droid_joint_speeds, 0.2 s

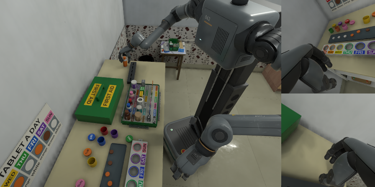R joints -15 66 -18 114 15 -60 82, 465 -455 128, 1 1 -100, 78 -63 1, 39, tips 17 19 124, 26 75 125, 6 74 125, -13 40 67. L joints -19 79 -11 125 29 -53 68, 470 405 194, 0 0 -100, -95 -30 0, 29, tips 17 -24 124, 26 -70 125, 6 -69 125, -13 -40 66. Torso joints 788. Base. Camera 671 551 833, -21 -65 -73, -94 33 -2

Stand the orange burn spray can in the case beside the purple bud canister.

[-0.11, 0.13, 0.28, -0.33, 0.30, -0.02, 0.15, 0.59, 0.000, 0.000, 0.000, 0.000, 0.000, 0.000, 0.000, 0.000, 0.000, 0.000, 0.000, 0.000, 0.00, 0.00, 0.00, 0.00, 0.01, 0.00, 0.00, 0.70, 0.000, 0.000, 0.000, 0.000, 0.000, 0.000, 0.000, 0.000, 0.000, 0.000, 0.000, 0.000, -0.003, 0.000, 0.000, 0.00]
